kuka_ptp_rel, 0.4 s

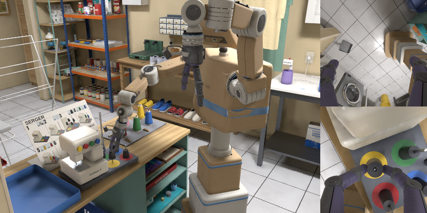R joints 79 5 -110 51 -50 -10 -142, 554 -140 105, 35 6 -93, 17 -99 1, 23, tips 0 -18 145, 0 22 146. L joints 168 14 145 70 56 95 -71, 328 463 613, 0 0 -100, 0 -100 0, 126, tips 0 75 146, 0 -74 147. Torso joints 605. Base. Camera 609 1259 906, -21 -91 -37, -97 23 -2

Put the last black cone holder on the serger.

R: PTP_REL {A1 -4.21, A2 -3.13, A3 -2.25, A4 -7.81, A5 4.17, A6 2.05, A7 -2.74}
R: GRIP(7.8)
